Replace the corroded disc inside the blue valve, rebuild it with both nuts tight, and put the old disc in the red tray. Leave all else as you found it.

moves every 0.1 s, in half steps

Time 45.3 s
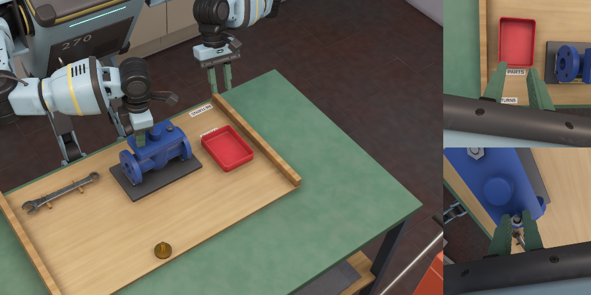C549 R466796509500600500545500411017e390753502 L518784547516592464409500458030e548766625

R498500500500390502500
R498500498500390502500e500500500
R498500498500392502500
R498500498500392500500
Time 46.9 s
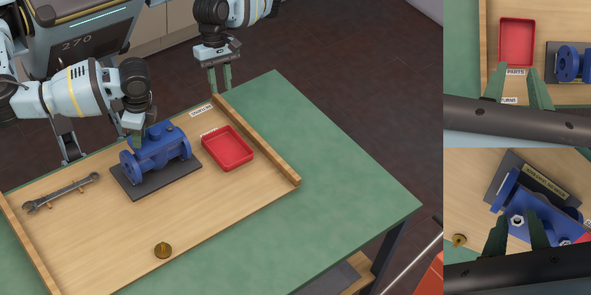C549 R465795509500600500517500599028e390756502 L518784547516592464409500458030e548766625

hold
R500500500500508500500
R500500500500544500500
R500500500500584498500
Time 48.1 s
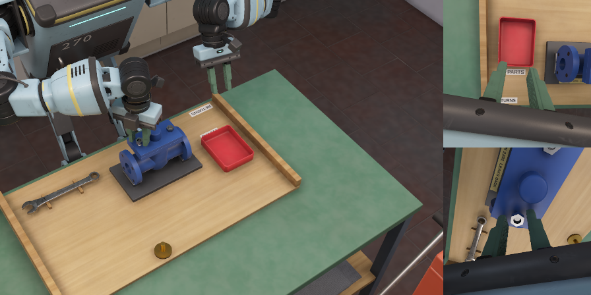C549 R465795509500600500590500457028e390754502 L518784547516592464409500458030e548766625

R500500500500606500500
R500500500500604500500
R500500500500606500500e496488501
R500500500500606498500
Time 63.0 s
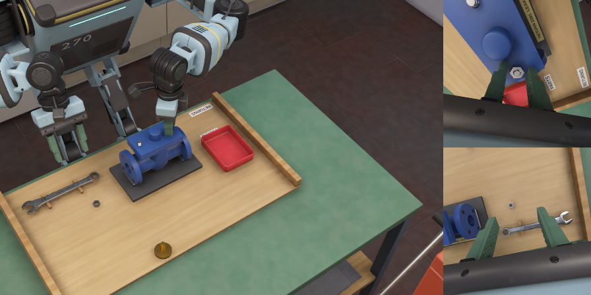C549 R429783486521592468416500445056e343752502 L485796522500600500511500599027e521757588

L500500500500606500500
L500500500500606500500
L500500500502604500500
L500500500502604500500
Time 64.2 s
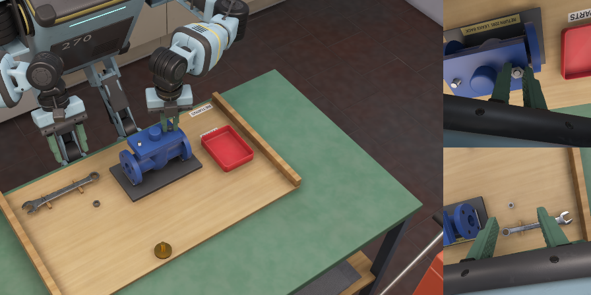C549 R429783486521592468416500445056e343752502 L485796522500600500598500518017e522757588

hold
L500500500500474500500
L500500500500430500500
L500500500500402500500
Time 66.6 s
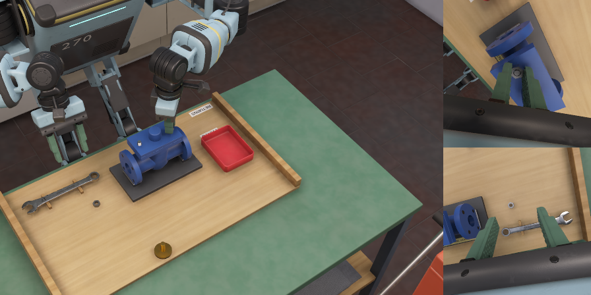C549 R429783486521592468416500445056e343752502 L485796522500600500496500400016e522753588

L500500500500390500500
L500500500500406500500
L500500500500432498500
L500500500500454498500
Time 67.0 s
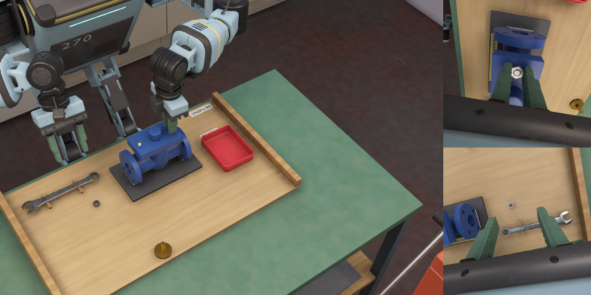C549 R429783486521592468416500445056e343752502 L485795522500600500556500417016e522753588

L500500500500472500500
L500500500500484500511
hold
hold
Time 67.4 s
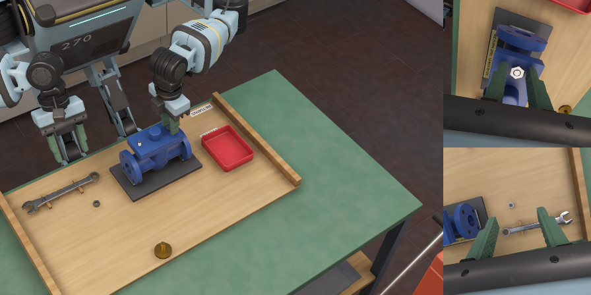C549 R429783486521592468416500445056e343752502 L485795522500600500564500423027e522753588

hold
L500500500500524500500
L500500500500566500500
L500500500500596502500
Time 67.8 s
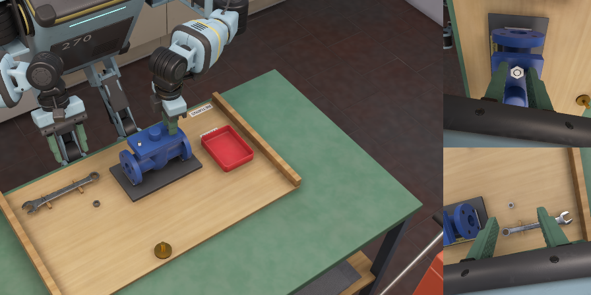C549 R429783486521592468416500445056e343752502 L484795522500600500536500407027e522753588

L500500500500604502500
L500500500500606500500
L500500500502606500500
L500500500502606500500
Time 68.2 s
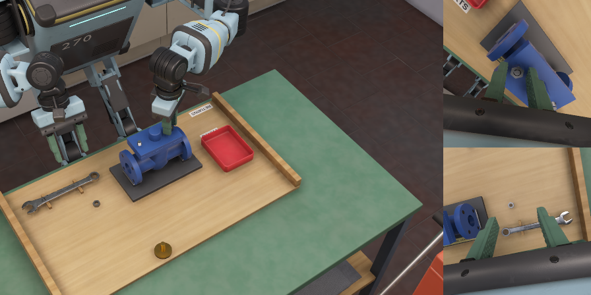C549 R429783486521592468416500445056e343752502 L485795522500600501457500410027e522754588

L500500500500606500500
L500500500500606500500
L500500500500604500500
L500500500500604500500
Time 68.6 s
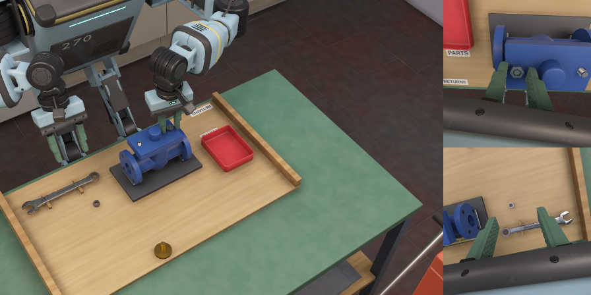C549 R429783486521592468416500445056e343752502 L485795522500600500405500468027e522755588

L500500500502606500500
L500500500502606500500
L500500500500604502500
L500500500500606502500
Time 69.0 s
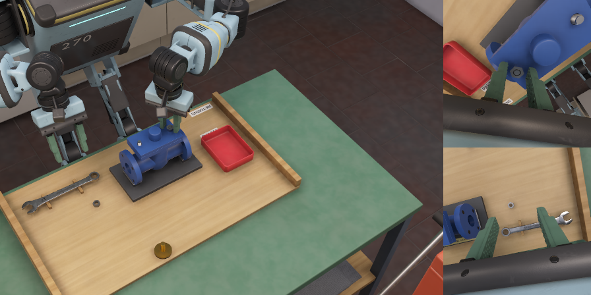C549 R429783486521592468416500445056e343752502 L485795522500600500411500546027e522756588

L500500500502606500500
L500500500502606500500
L500500500500604500500
L500500500500604500500
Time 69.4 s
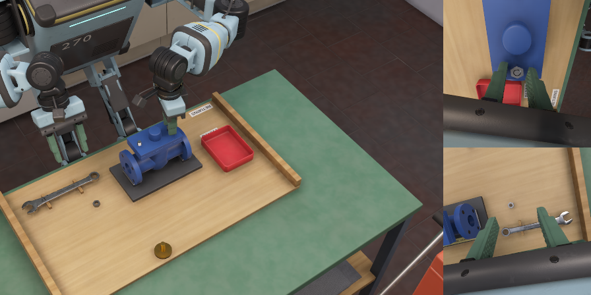C549 R429783486521592468416500445056e343752502 L485795522500600500472500596027e522756588

L500500500502606500500
L500500500502606500500
L500500498500604502500
L500500500500604502500
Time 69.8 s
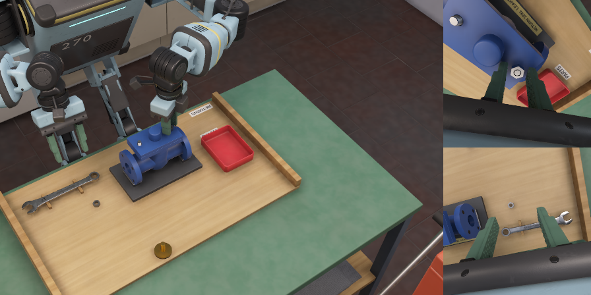C549 R429783486521592468416500445056e343752502 L485795522500600500550500587027e522757588

L500500500502604500500
L500500500502606500500
L500500500500606500500
L500500500500580500500
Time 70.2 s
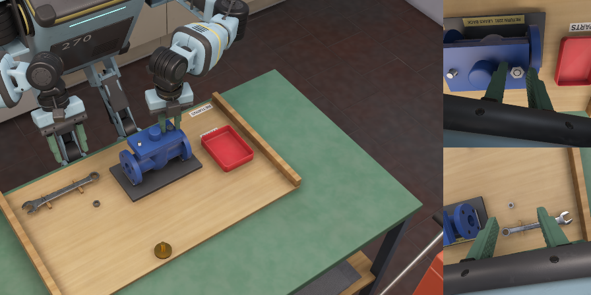C549 R429783486521592468416500445056e343752502 L485795522500600500596500527027e522757588

L500500500500538500500
hold
hold
L500500500500500500473
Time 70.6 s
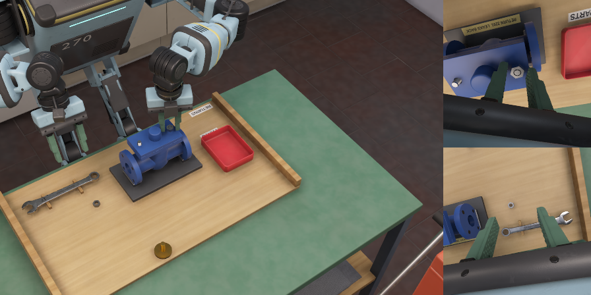C549 R429783486521592468416500445056e343752502 L485795522500600500599500517027e522757588

hold
hold
hold
L500500500500492500500
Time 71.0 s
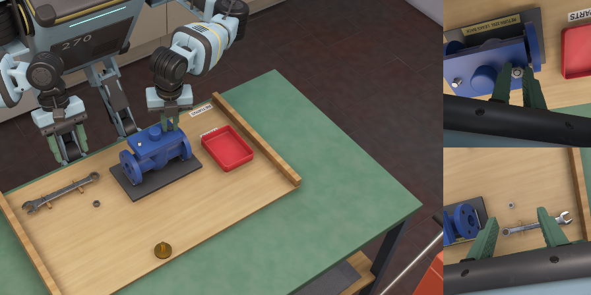C549 R429783486521592468416500445056e343752502 L485795522500600500598500518016e522757588

L500500500500454500500
L500500500500412500500
L500500500500394500500
L500500500500392500500
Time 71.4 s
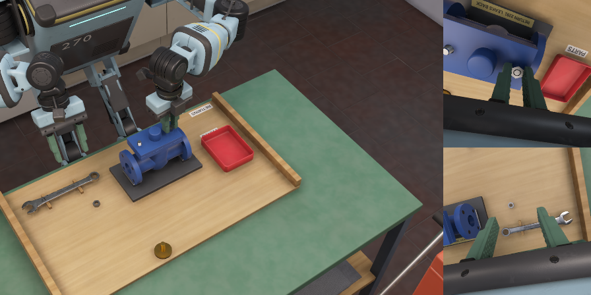C549 R429783486521592468416500445056e343752502 L485795522500600500568500574016e522757588

L500500500498390498500
L500500500498392498500
L500500500498390500500e503492504
L500500500498390500500
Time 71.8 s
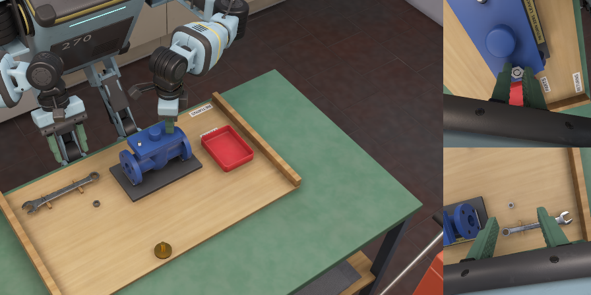C549 R429783486521592468416500445056e343752502 L485795522500600500491500600016e522756588

L500500500500392500500
L500500500500392500500
L500500500498390500500
L500500500498390498500
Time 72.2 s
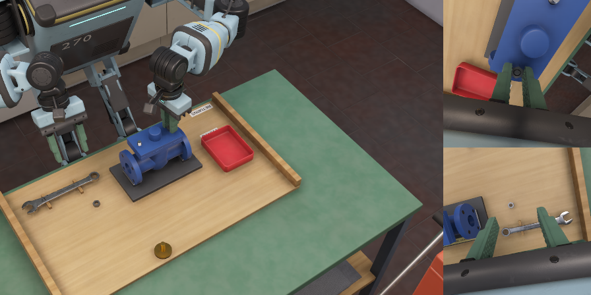C549 R429783486521592468416500445056e343752502 L485795522500600500427500568016e522756588

L500500500500390498500
L500500500500392500500
L500500500498394500500
L500500500498392498500
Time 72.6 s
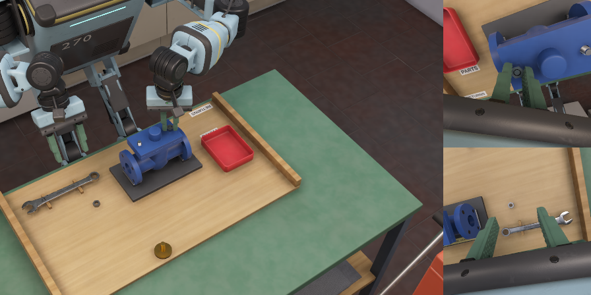C549 R429783486521592468416500445056e343752502 L485795522500600500402500482016e522755588

L500500500500390500500
L500500500500390500500
L500500500500392498500e501488504
L500500500498392498500
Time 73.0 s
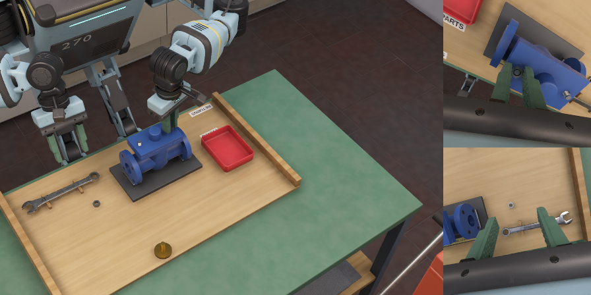C549 R429783486521592468416500445056e343752502 L485795522500600500447500415016e522754588

L500500500498390500500
L500500500500390500500
L500500500500392500500
L500500500498396500500
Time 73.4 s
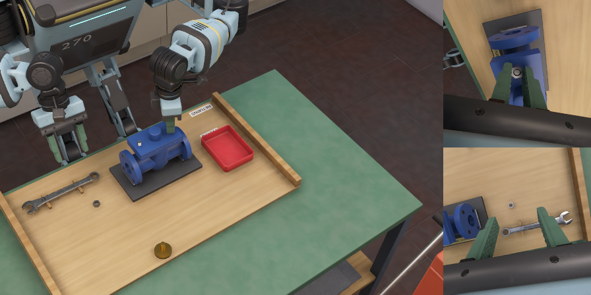C549 R429783486521592468416500445056e343752502 L485795522500600500527500404016e522753588

L500500500500418500500
L500500500500444500500
L500500500500464498500
L500500500500478500511
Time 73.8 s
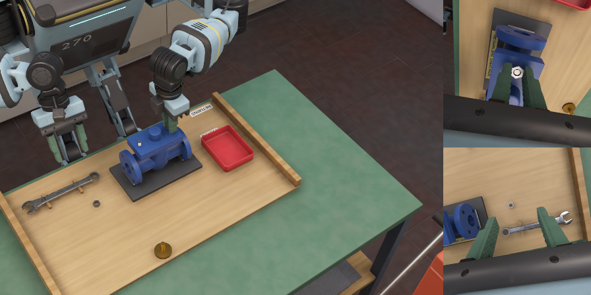C549 R429783486521592468416500445056e343752502 L485795522500600500562500422017e522752588

L500500500500490500500
hold
hold
L500500500500508500500
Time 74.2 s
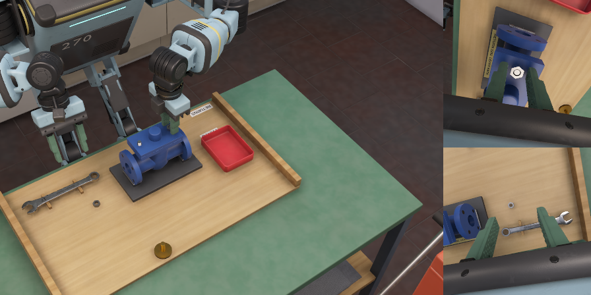C549 R429783486521592468416500445056e343752502 L485795522500600500564500423027e522752588

L500500500500544500500
L500500500500584500500
L500500500500602500500
L500500500500604500500
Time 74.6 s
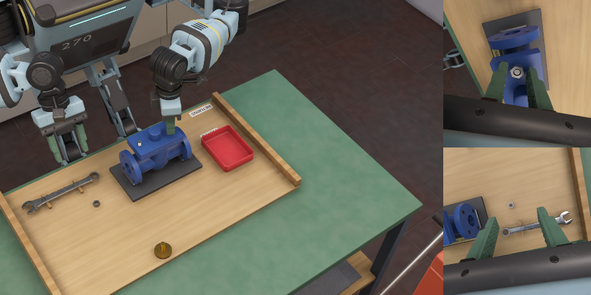C549 R429783486521592468416500445056e343752502 L485795522500600500506500400027e522753588

L500500500502606500500
L500500500502606500500
L500502500500606500500
L500502500500604502500
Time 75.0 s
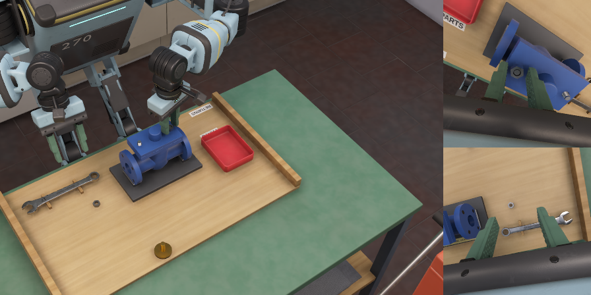C549 R429783486521592468416500445056e343752502 L485795522500600500432500426027e522754588

L500500500502604500500
L500498500502606500500
L500498500500606500500
L500500500500604500500
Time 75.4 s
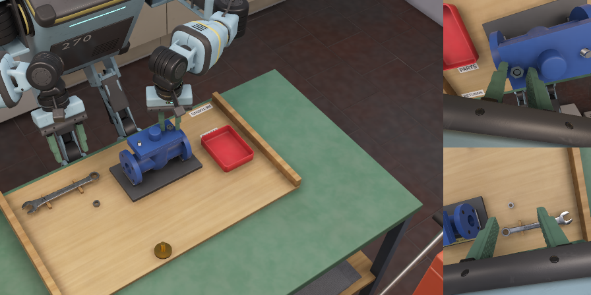C549 R429783486521592468416500445056e343752502 L485795522500600500400500498027e522755588

L500500500502604500500
L500500500502606502500
L500502500500606502500
L500502500500606500500
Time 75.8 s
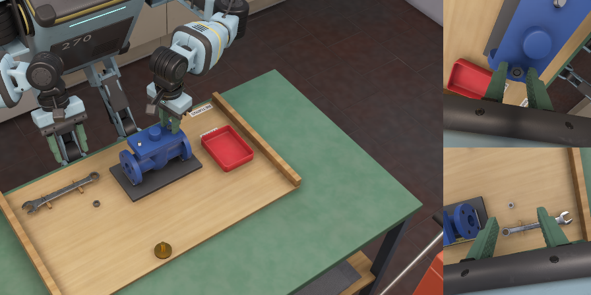C549 R429783486521592468416500445056e343752502 L485795522500600500429500571027e522756588

L500500500502606500500
L500500500502606500500
L500500500500604500500
L500500500500604500500
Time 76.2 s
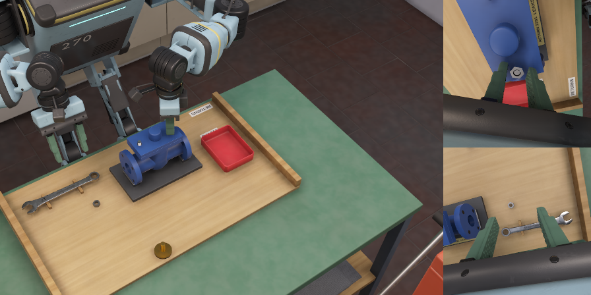C549 R429783486521592468416500445056e343752502 L485795522500600500502500600027e522756588

L500500500502606502500
L500500500502604502500
L500498498500604500500
L500498500500606500500
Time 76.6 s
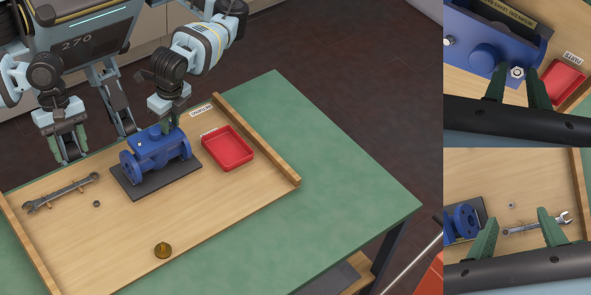C549 R429783486521592468416500445056e343752502 L485795522500600500574500568027e522757588

L500500500500606500500
L500502500502596500500
L500500500502560500500
L500500500500522500500
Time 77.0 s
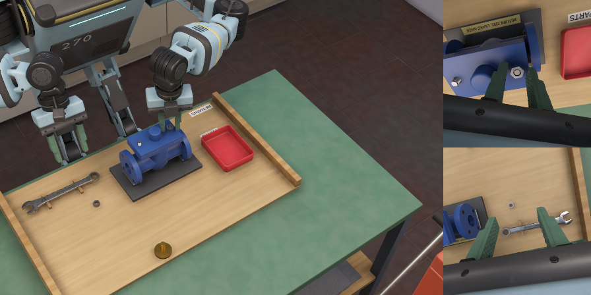C549 R429783486521592468416500445056e343752502 L485795522500600500598500517027e521757587

L500500500
hold
L500500500500500500473
hold
hold
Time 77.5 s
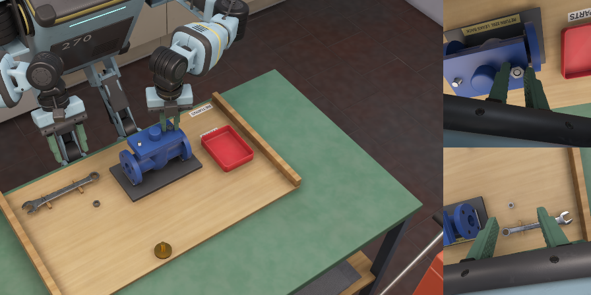C549 R429783486521592468416500445056e343752502 L485795522500600500599500517021e522757588

hold
L500500500500492500500
L500500500500454500500
L500500500500412500500
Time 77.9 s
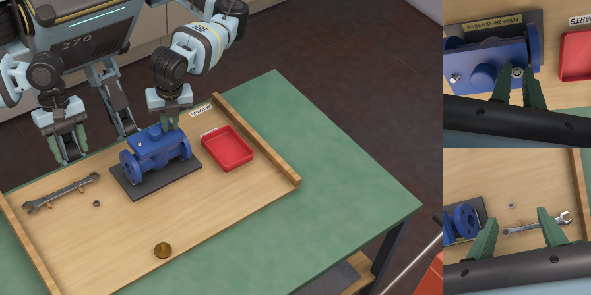C549 R429783486521592468416500445056e343752502 L485795522500600500595500532016e522757588

L500500500500396500500
L500500500500392498500
L500500500498390498500
L500500500498392500500
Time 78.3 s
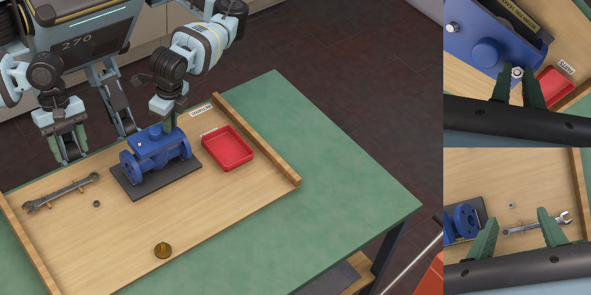C549 R429783486521592468416500445056e343752502 L485795522500600500541500591016e521757588

L500500500498392500500e503492504
L500500500498392500500
L500500500500392500500
L500500500500390500500
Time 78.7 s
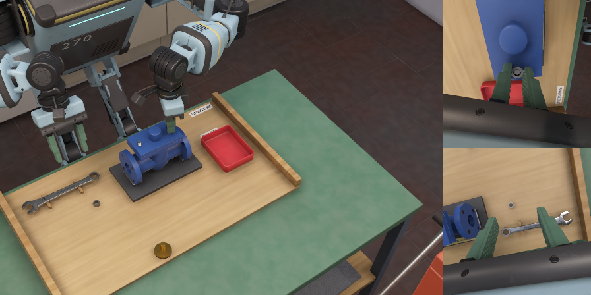C549 R429783486521592468416500445056e343752502 L485795522500600500461500592016e522756588

L500500500498390498500
L500500500498392498500
L500500500498392500500
L500500500500390500500
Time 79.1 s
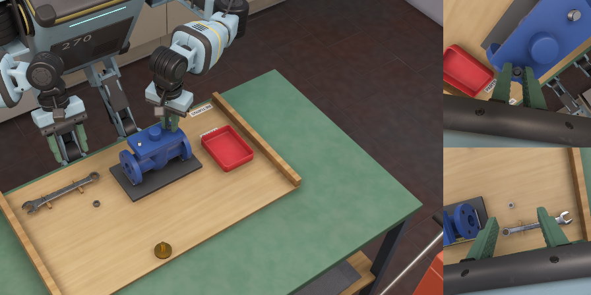C549 R429783486521592468416500445056e343752502 L485795522500600500406500533016e522755588

L500500500500392500500
L500500500498390498500
L500500500498390498500
L500500500500392500500
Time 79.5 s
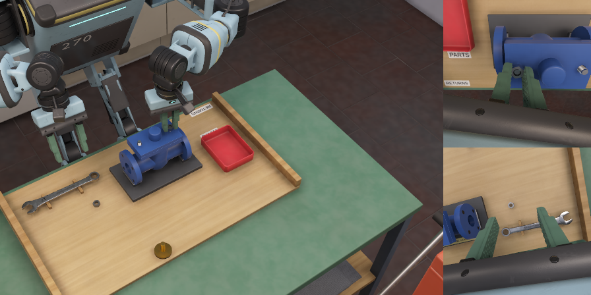C549 R429783486521592468416500445056e343752502 L485795522500600500412500453016e522755588

L500500500500392500500
L500500500498392500500e500490500
L500500500498392500500
L500500500500390500500
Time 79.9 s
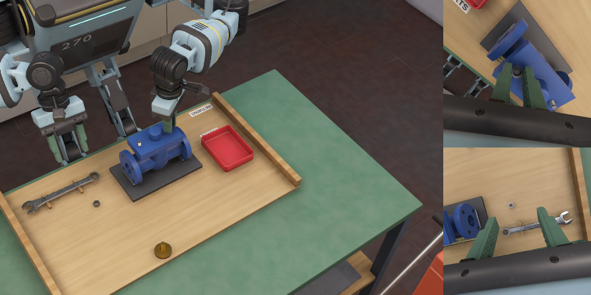C549 R429783486521592468416500445056e343752502 L485795522500600500476500403016e522753588

L500500500500392500500
L500500500500396498500
L500500500500418498500
L500500500498442500500
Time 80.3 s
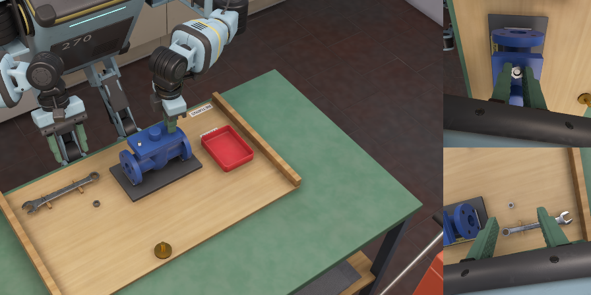C549 R429783486521592468416500445056e343752502 L485795522500600500548500412016e521753588

L500500500498462500500
L500500500500478500511
hold
L500500500500498500500
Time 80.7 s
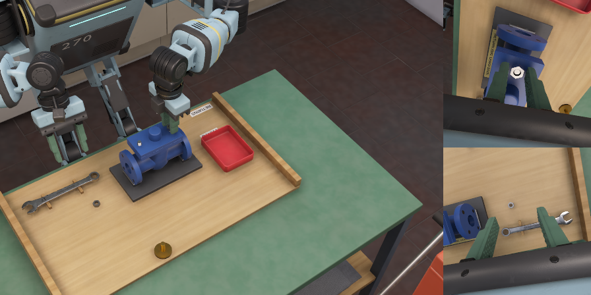C549 R429783486521592468416500445056e343752502 L485795522500600500564500423027e522753588

hold
L500500500500508500500
L500500500500544500500
L500500500500584500500
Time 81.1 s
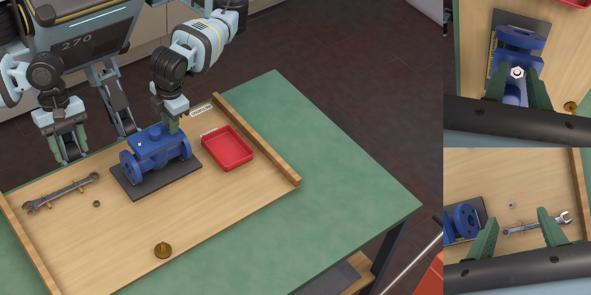C549 R429783486521592468416500445056e343752502 L484795522500600500553500415027e522753588

L500500500500602500500
L500500500502604500500
L500500500502606500500
L500500500500606500500
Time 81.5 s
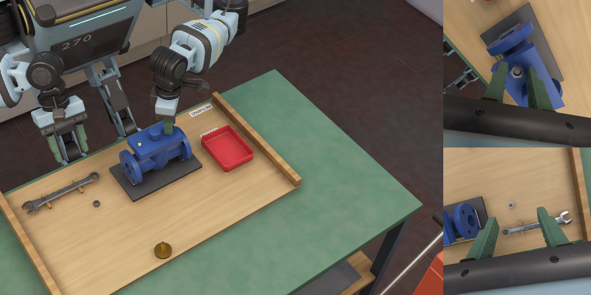C549 R429783486521592468416500445056e343752502 L485795522500600500476500403027e522754588

L500500500500606500500
L500500500502606500500
L500500500502606502500
L500500500500606502500
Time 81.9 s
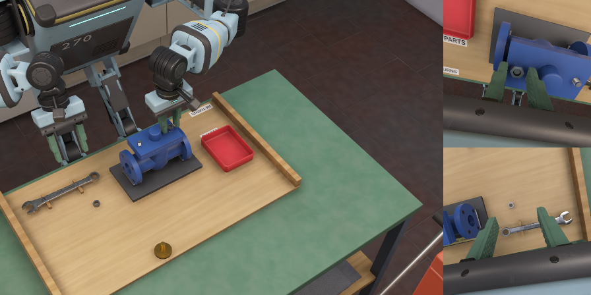C549 R429783486521592468416500445056e343752502 L485795522500600500413500450027e521755588

L500500500500604500500
L500500500500604500500
L500500500502606500500
L500500500502606500500
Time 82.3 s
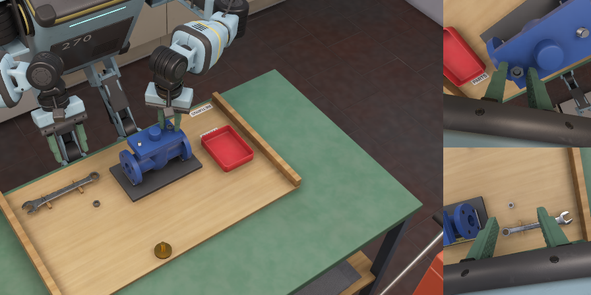C549 R429783486521592468416500445056e343752502 L485795522500600500404500527027e522755588

L500502500500606500500
L500502500500606502500
L500500500502606502500
L500498500502604500500
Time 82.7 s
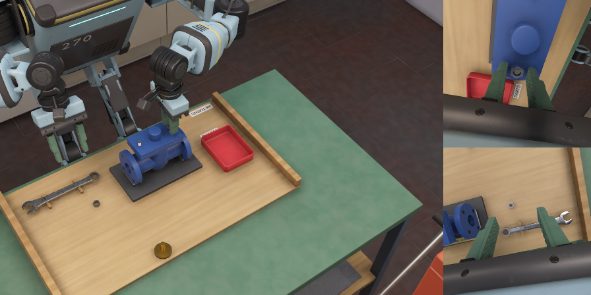C549 R429783486521592468416500445056e343752502 L485795522500600500454500589027e522756588

L500500498500604500500
L500500500500606500500
L500500500500606500500
L500500500502606500500
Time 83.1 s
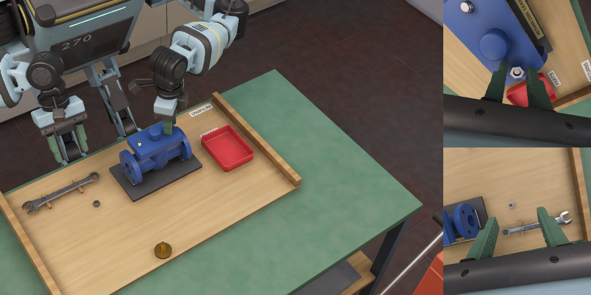C549 R429783486521592468416500445056e343752502 L485795522500600500521500598027e522757588

L500500500502606500500
L500500500502606502500
L500500500502604502500
L500500500500598500500
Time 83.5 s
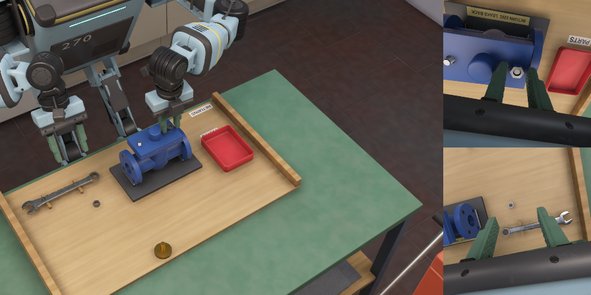C549 R429783486521592468416500445056e343752502 L485795522500600500590500543027e521757587

L500500500500562500500
hold
L500500500500502500500
hold
